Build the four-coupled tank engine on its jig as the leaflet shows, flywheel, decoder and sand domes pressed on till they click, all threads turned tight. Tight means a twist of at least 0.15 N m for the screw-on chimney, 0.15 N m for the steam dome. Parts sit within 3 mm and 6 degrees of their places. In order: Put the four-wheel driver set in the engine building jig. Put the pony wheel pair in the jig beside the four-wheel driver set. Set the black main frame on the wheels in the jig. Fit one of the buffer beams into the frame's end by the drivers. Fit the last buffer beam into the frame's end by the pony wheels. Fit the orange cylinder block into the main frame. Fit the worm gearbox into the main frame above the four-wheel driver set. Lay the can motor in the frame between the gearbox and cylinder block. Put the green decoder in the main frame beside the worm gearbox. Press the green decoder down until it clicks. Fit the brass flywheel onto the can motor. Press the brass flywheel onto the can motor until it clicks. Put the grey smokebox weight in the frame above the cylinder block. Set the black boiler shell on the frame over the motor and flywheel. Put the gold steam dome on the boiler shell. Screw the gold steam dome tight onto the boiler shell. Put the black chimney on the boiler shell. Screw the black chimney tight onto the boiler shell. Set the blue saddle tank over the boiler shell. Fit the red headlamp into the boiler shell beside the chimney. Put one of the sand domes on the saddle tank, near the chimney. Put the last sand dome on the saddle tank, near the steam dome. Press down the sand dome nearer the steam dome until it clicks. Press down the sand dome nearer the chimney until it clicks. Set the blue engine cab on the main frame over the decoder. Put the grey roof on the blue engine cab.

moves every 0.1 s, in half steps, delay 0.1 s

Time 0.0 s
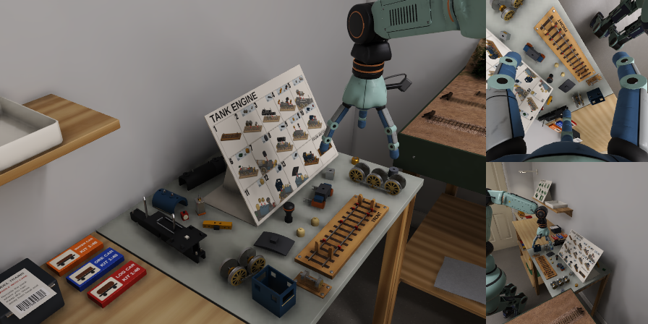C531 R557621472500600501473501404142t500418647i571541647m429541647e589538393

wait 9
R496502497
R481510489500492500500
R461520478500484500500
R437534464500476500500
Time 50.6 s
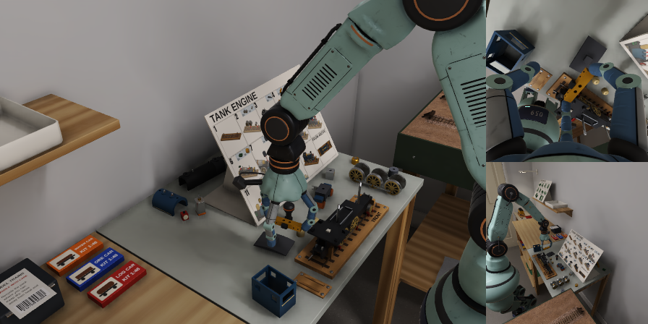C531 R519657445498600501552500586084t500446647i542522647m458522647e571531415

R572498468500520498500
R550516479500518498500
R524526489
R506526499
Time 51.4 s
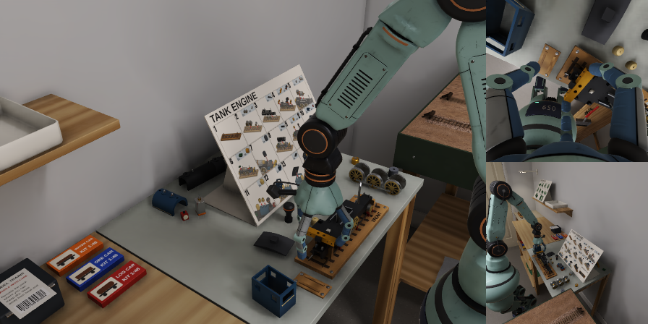C531 R530662440499600501562500579084t500446647i542522647m458523647e575529413

R498502500500502500500
R496504497
R496506497
R498508500
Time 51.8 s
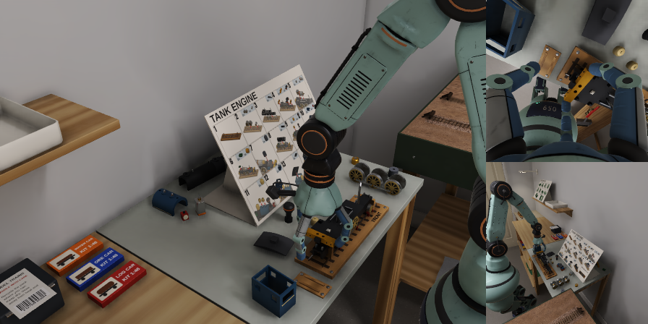C531 R530663440499600501562500578084t500446647i542522647m458523647e574529414

R500510500
R500510500
R500510500
R500510500
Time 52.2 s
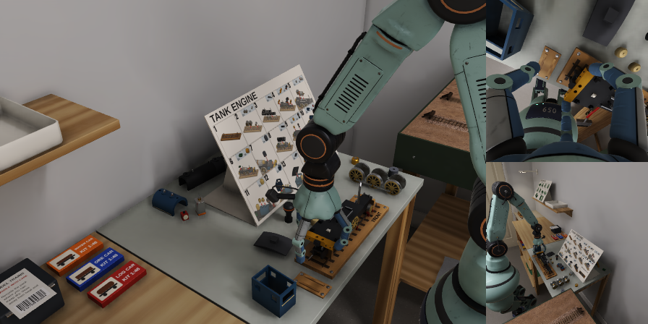C531 R530665440500600501562500578084t500446647i542522647m458523647e572530415

R500510500
R500508500
R500508500
R500510500
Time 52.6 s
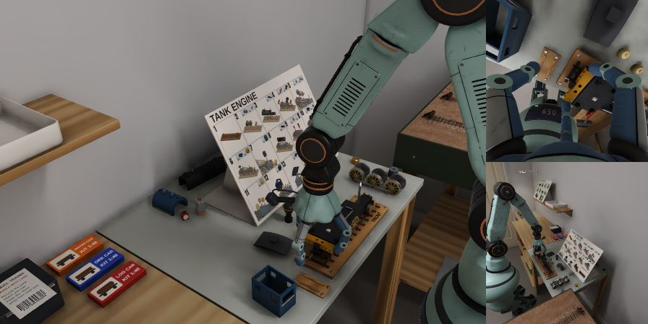C531 R530667440500600501562500578084t500446647i542522647m458523647e570531416

R500510500
R498506500
R500504500
hold
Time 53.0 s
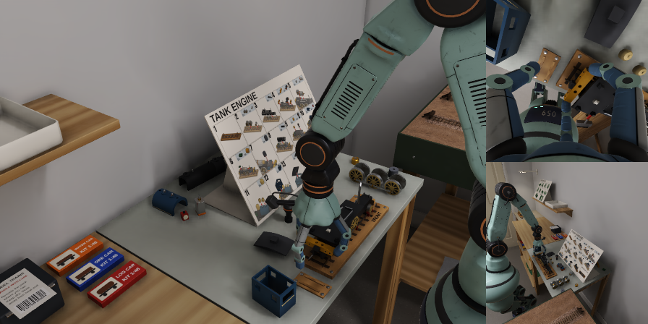C531 R530668440499600501562500578084t500446647i541522646m457523646e569531416

R500502500
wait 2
Ri495499500m505499500
Ri498500500m502500500
Rt500499500i501501500m499501500
R500498500t500496500i503502500m497502500
R500480500t500499500
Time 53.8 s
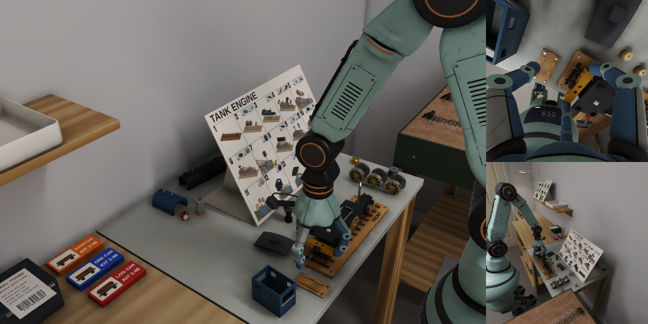C531 R530668440499600501562500578087t500444647i543523647m456524647e569531416

R500462500t500501500
R500456502500496500500i504503500m497502500
R501458504498490500500m498503500
R502464512496474499500i503503500
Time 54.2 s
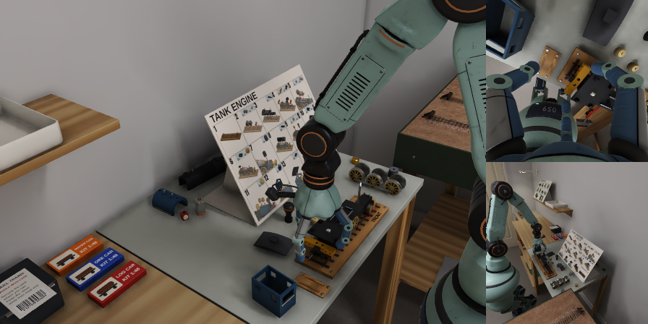C531 R530660440499600500559500580092t500445647i547525647m453526647e576528413

R501468522494456499500i501502500
R499466532494442499500
R498464538494436501500
R497466534492434501500
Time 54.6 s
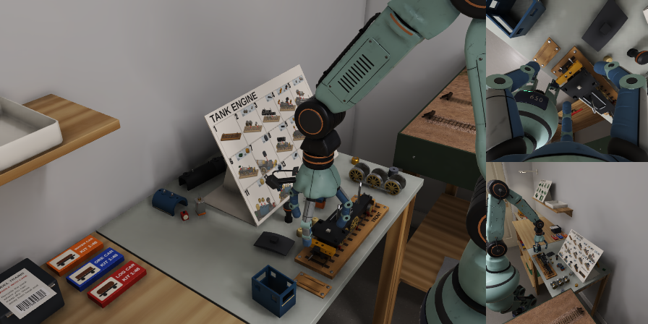C531 R530652447500600496523504597093t500445647i547527647m453527647e579527412

R494470525492434501500
R496480524493440503500
R501490522495452503500
R501496518496466501500
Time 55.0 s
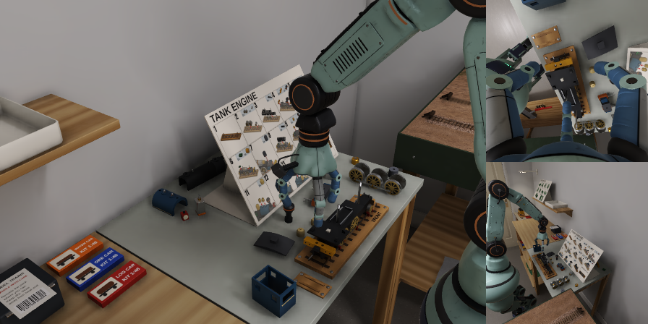C531 R530647452501600492480509598093t500445647i547527647m453527647e579528414

R500496512498476502500
hold
hold
hold
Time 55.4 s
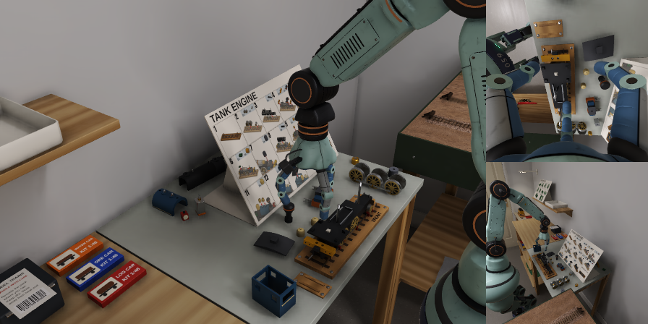C531 R530647454501600491469509595093t500445647i547527647m453527647e578528415

hold
hold
B501497500
B503492500
B505486500
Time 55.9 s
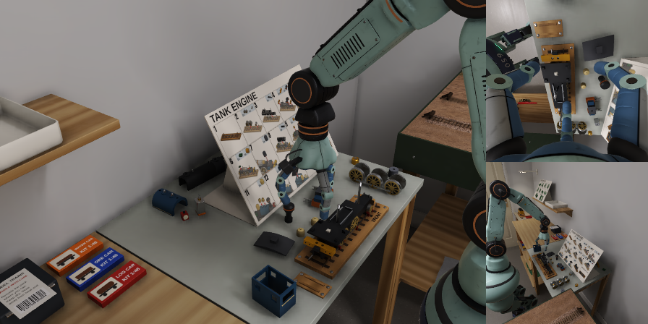C531 R530647455501600491470509595093t500445647i547527647m453527647e578528416

B506480500
B508475500
B510472500
B511468500
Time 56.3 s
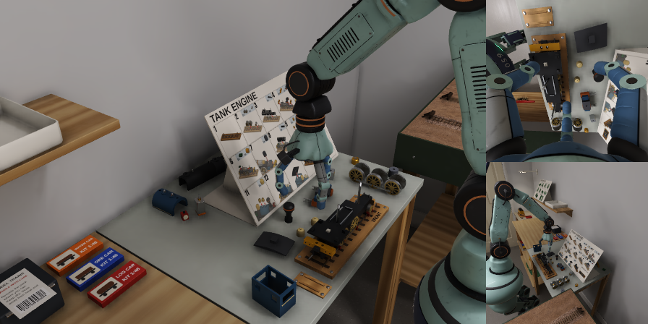C531 R529647467501600491470509595093t500445647i547527647m453527647e578528427

B512466500
R500500502 B512465500
B512465500
B512465500
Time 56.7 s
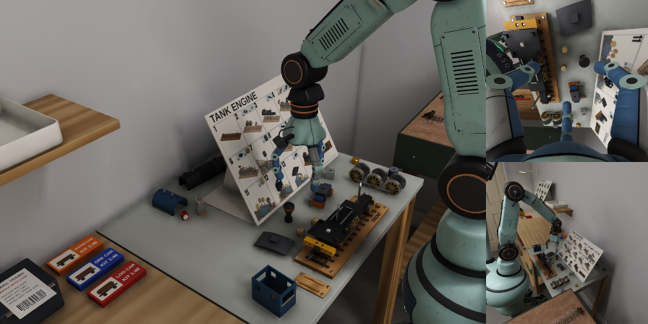C531 R528647482501600491470509595093t500445647i547527647m453527647e576528443

B511467500
B510470500
B509473500
B508477500
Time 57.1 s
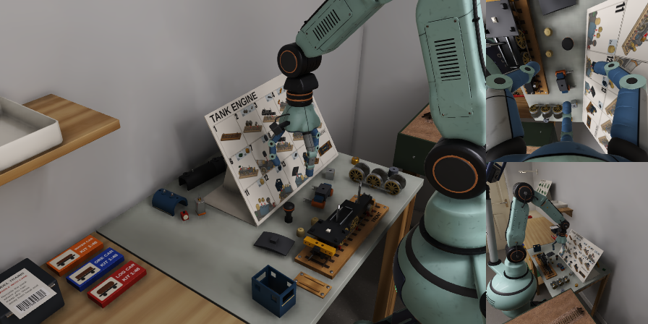C531 R527647496501600491470509595093t500445647i547527647m453527647e576528457

B506483500
B504489500
B502495500
hold
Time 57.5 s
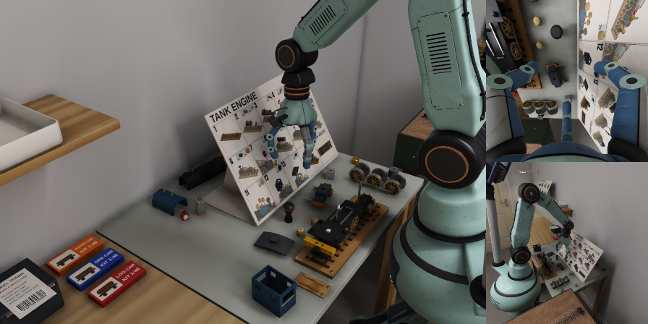C531 R527647502501600491470509595093t500445647i547527647m453527647e575528463

R500500498
hold
hold
R501500504
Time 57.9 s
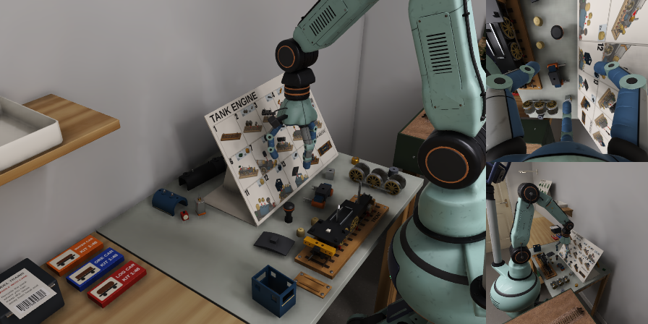C531 R527647502501600491470509595093t500445647i547527647m453527647e575528463

R509496522
R519492545
R533486576
R542482597
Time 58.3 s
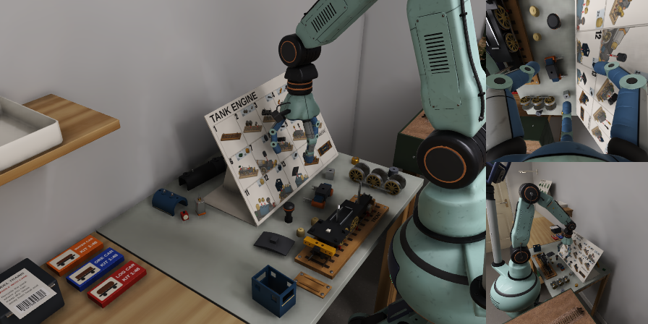C531 R531645512501600491470509595093t500445647i547527647m453527647e575529466

R551478605
R557474606
R559472606
R561472606500500498500
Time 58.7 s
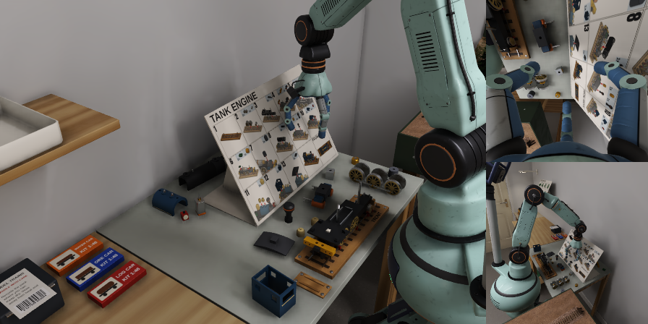C531 R543639534501600490470510595093t500445647i547527647m453527647e575531474

R561472606
R561470606
R561470606
R559470604
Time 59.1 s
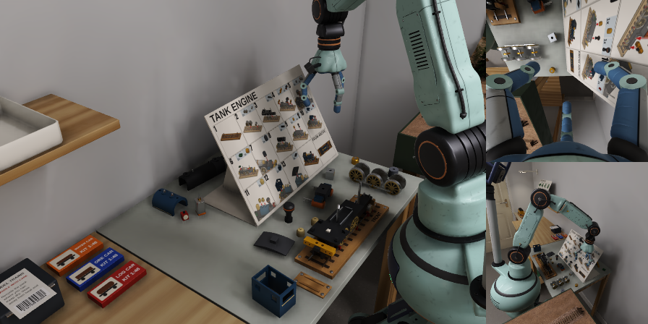C531 R557633558502599490470510595093t500445647i547527647m453527647e576535487

R549472602
R536478600
R502492593
R468506590
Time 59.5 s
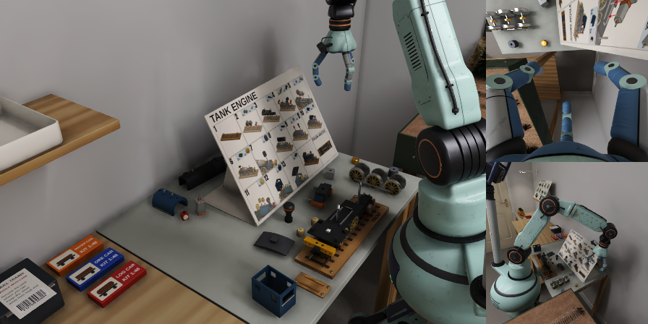C531 R564628579502599490470510595093t500445647i547527647m453527647e577543503

R440522588
R425534584
R417548579
R415558568
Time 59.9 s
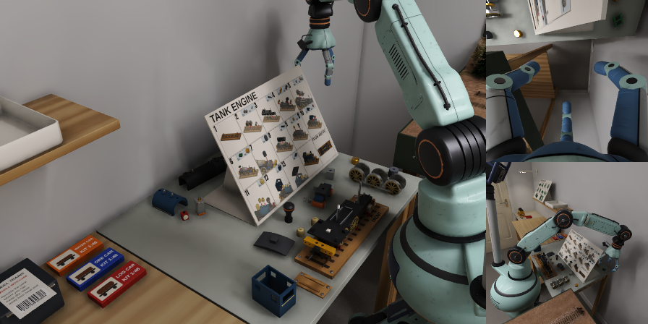C531 R550635598503599490470511595093t500445647i547527647m453527647e571563521

R418564546
R420564518
R416554481
R412546450
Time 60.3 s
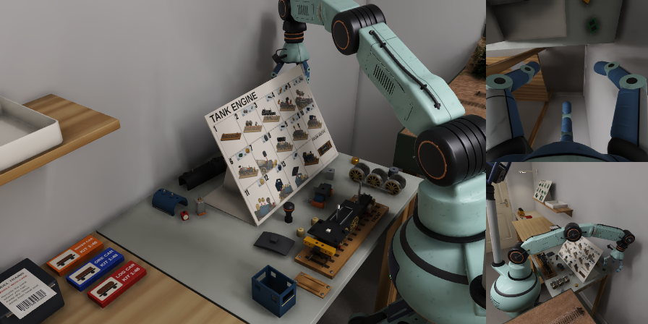C531 R532648602502599490470510595093t500445647i547527647m453527647e562580528

R411542432
R412546424500500500500
R416552425
R422558428
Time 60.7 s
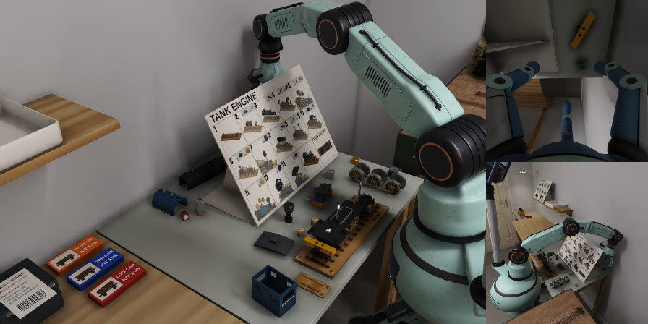C531 R513659587503599490470510595093t500445647i547527647m453527647e552575519

R435560438
R453560452
R474550472
R490536488
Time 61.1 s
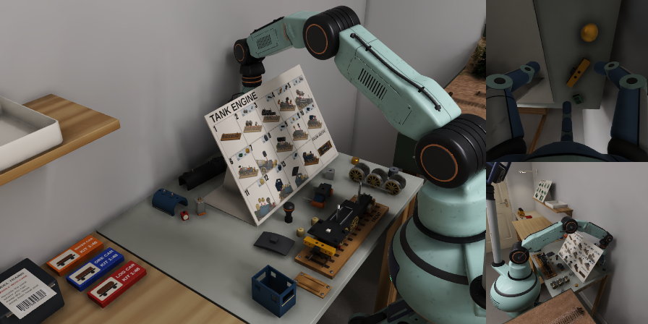C531 R502671576503599490470510595093t500445647i547527647m453527647e546577515

R498520498
hold
R500500500
hold
R500500500
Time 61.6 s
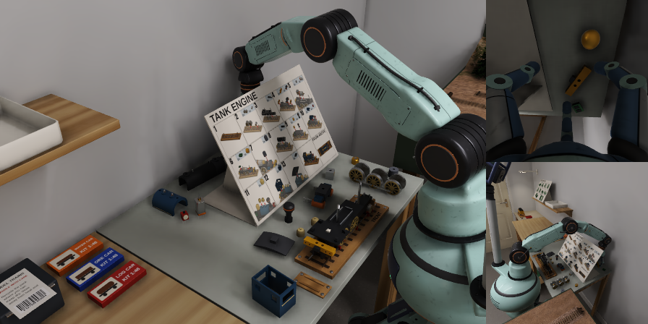C531 R502674576502599490470510595093t500445647i547527647m453527647e545578516

R504510501
R506520499500498498500
R504524499
R500522498500500500500
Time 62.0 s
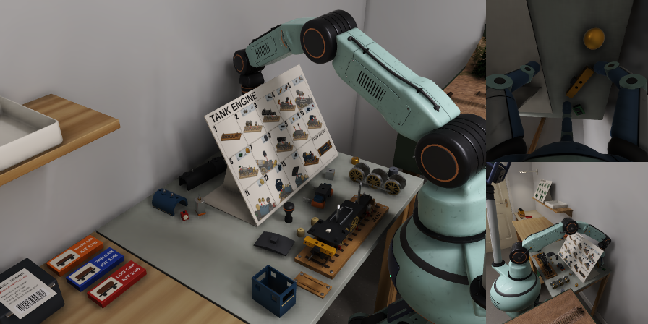C531 R502677576503599490469510594093t500445647i547527647m453527647e545579516

R500514500
hold
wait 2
Ri493496500m507496500
hold
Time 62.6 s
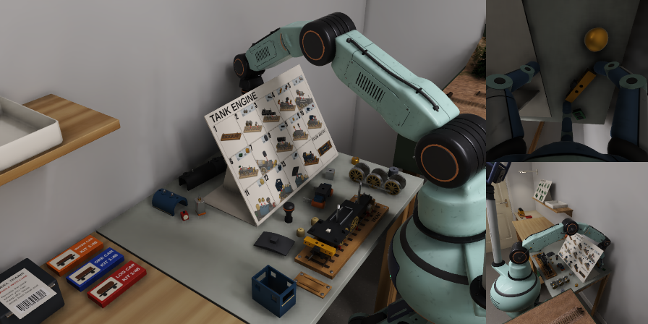C531 R502679576503599490469510595093t500445647i547527647m453527647e545580517

Ri493496500m507496500
Ri493496500m507496500
Ri492497499m508497499
Rm507498499
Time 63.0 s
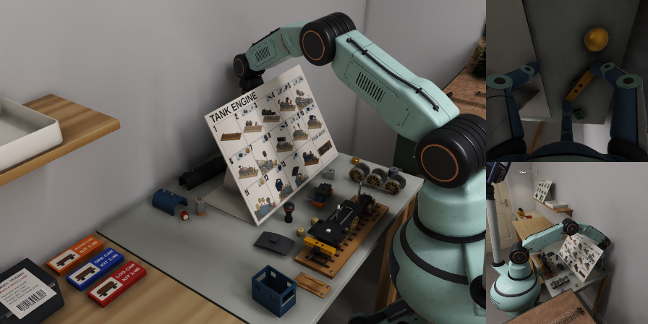C531 R502679576503599490469510595084t500445647i542523647m458523647e545580516

Ri493499499
hold
hold
R500478498500496500500
R502450498500490500500
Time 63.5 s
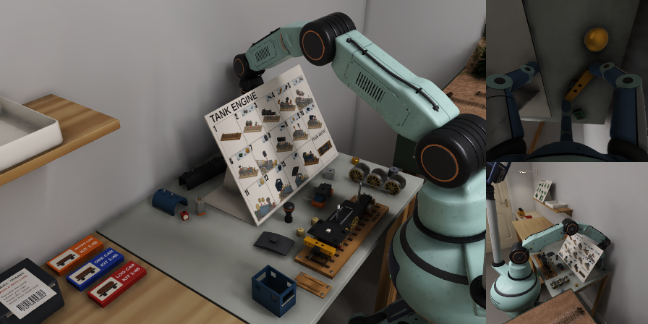C531 R502677576503599490468510594084t500445647i542522647m458522647e545579516

R507420497502480502500
R507400497502470502500
R500386500502466502500
R493384507500466502500
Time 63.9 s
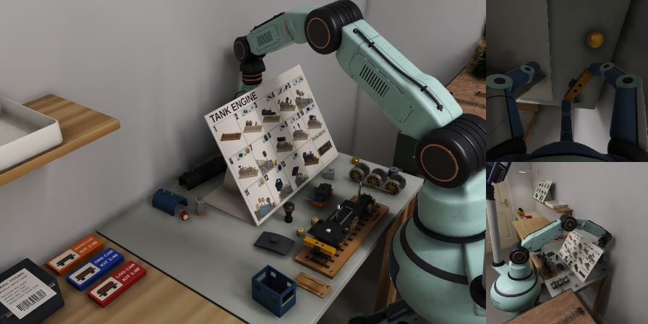C531 R503660575503600492453509588084t500445647i542522647m458522646e548568511

R488382512500466502500
R486384514502468502500
R488384512502466500500
R495384505502464500500
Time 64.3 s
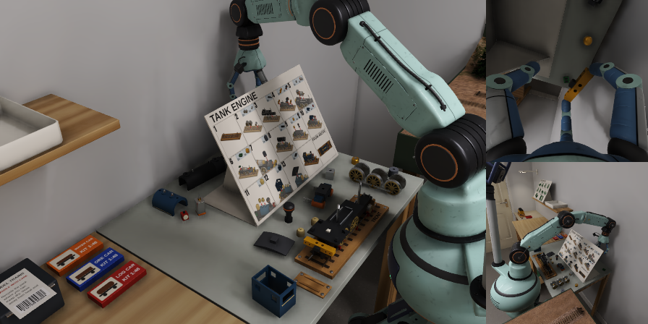C531 R501630578504600494429507570084t500445647i542522647m458522646e549567511

R509394491502462500500
R526406474500458502500
R546428450500456502500
R563452433502454500500
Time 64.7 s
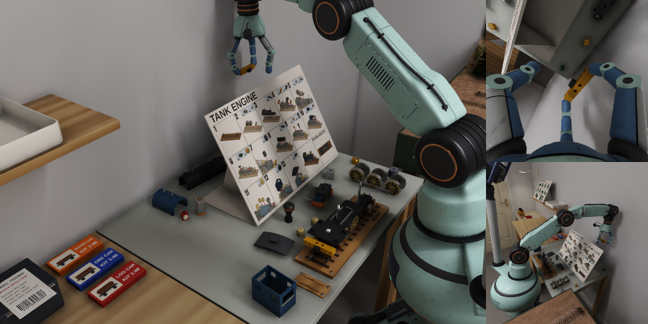C531 R506610572504600497411505545084t500445647i542522647m458522646e554556504

R575472418502454500500
R578488413502454498500
R578504411500454498500
R574520412500454498500
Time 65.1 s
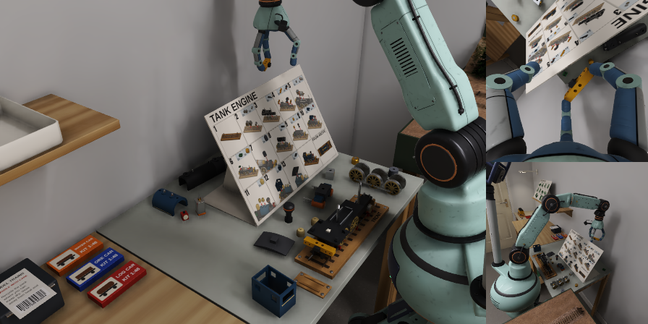C531 R522607554504600501401504512084t500445647i542522647m458522646e568535482

R564546421500452498500
R555568429500452498500
R550580435499454496500
R548586434501454496500
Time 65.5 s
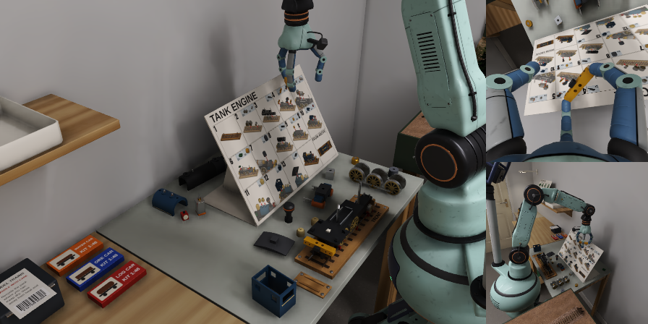C531 R534618540505600503402505480084t500445647i542522647m458522646e577528467

R548588434501452496500
R551588433501452496500
R548586434501454496500
R546584438501456496500
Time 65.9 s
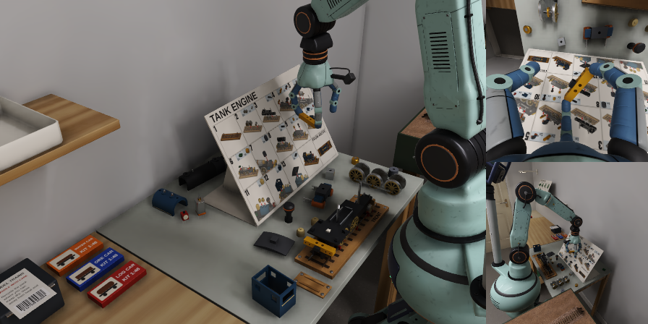C531 R544637525506600506416508447084t500445647i542522647m458522646e581526460

R543576446501460496500
R535564453498466498500
R525544465498476498500
R515530478500486498500
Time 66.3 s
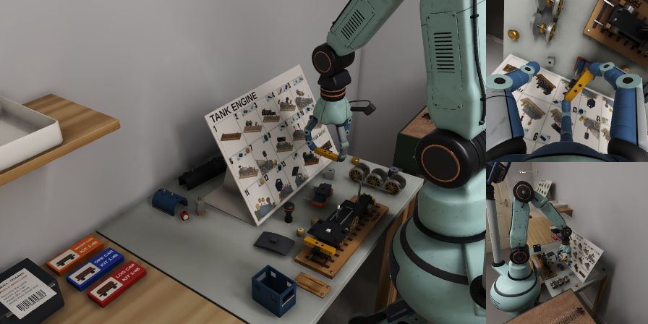C531 R553653514506599508434510425084t500445647i542522647m458522646e581526460

R508516489500494498500
R502504498500498500500
hold
hold
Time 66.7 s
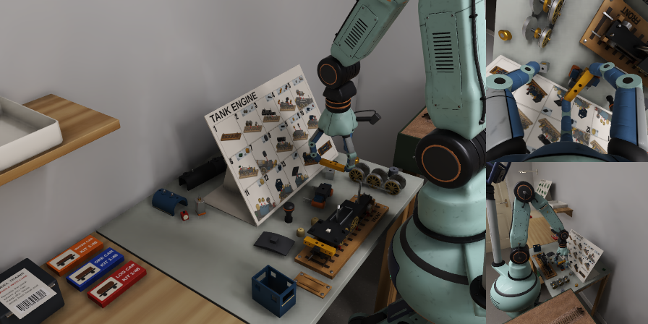C531 R554656512506599509438511422084t500445647i542522647m458522646e581526460

B499501500
B492505500
R500500498 B478512500
B465518500
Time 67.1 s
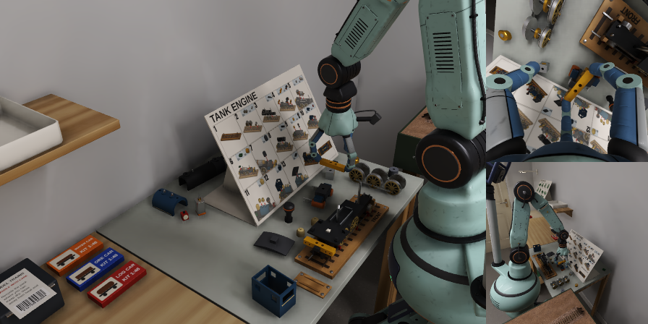C531 R555656511507599508438511422084t500445647i542522647m458522646e584526457

B458522500
B457523500
B464519500
B478512500
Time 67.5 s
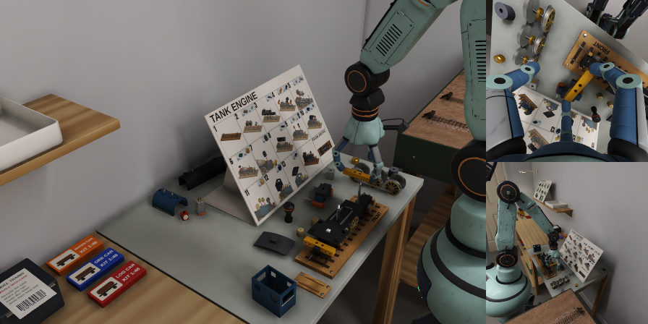C531 R571656496506599509438511422084t500445647i542522647m458522646e599526443

hold
hold
hold
hold
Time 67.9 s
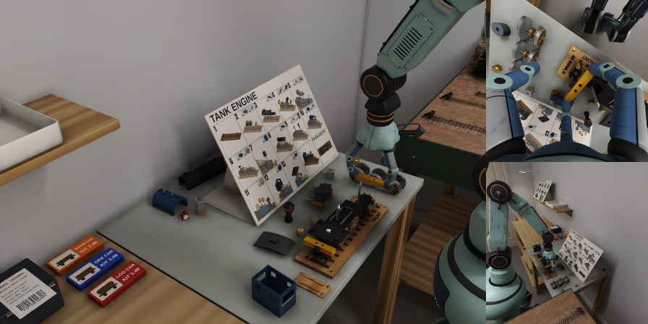C531 R573656494506599509438511422084t500445647i542522647m458522646e600526442

hold
hold
hold
R499518504
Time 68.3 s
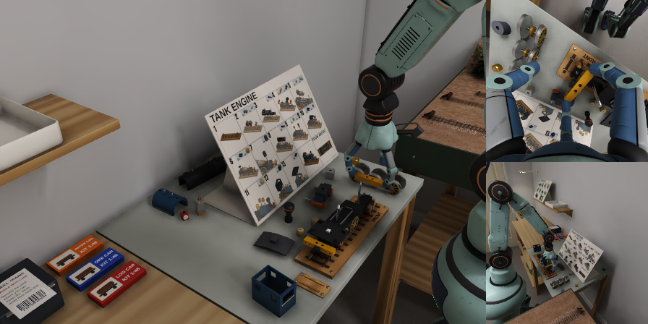C531 R573656494506599509438511422084t500445647i542522647m458522646e600526442

R499536506502500498500
R499538506
R498528502
R500516500
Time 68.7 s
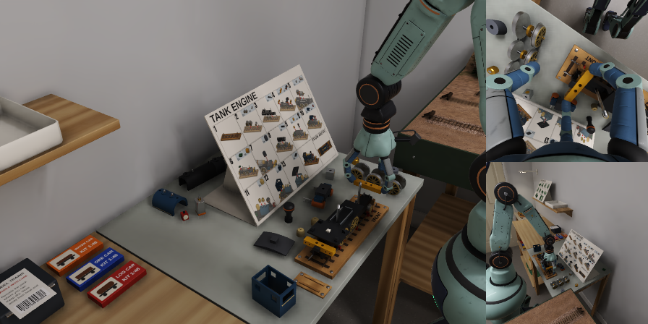C531 R573663495507599509438512422084t500445647i542522647m458522646e595529448

hold
hold
hold
R500502500500498502500
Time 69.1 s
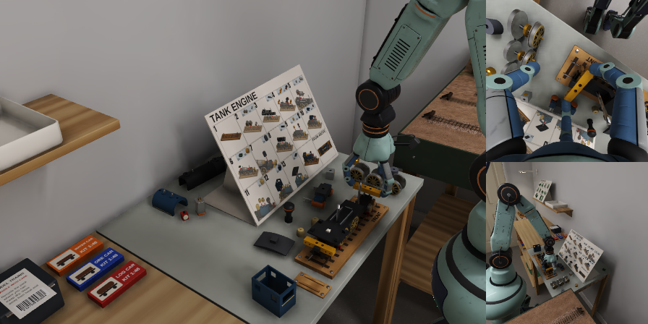C531 R573664495507599510438512422084t500445647i542522647m458522646e595529448

R500504500
R500506500498500502500
R500508500498500502500
R500508500
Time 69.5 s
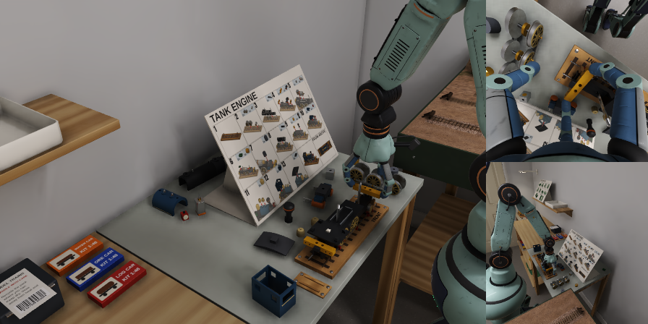C531 R573665495506599509439510422084t500445647i542522647m458522646e594529449

R500508500
R500508500
R500508500
R500506500
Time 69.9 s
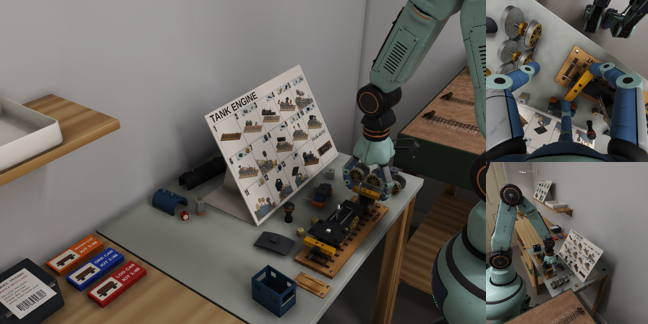C531 R573667495505599509439510422084t500445647i542522647m458522646e593530451

R500504500
R500504500
R500504500
hold
